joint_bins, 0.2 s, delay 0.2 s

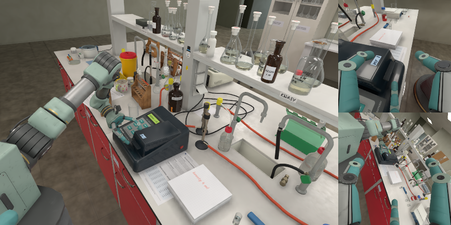R joints 76 38 -8 123 -87 98 -123, 317 -103 1424, -1 95 -30, 98 7 18, 142, tips 0 -82 147, 71 41 147, -71 41 147. L joints 142 56 102 109 34 116 82, 232 536 1080, 80 -41 -43, -21 -87 45, 101, tips 0 59 147, 51 -29 146, -51 -29 147. Torso joints 457. Camera 526 -158 1723, -13 82 -56, 98 19 5

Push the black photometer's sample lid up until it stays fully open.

128 128 128 128 128 128 128 255 128 128 128 128 128 128 128 128 128 124 127 134 125 132 126 132 181 128 128 128 128 128 128 128 128 128 128
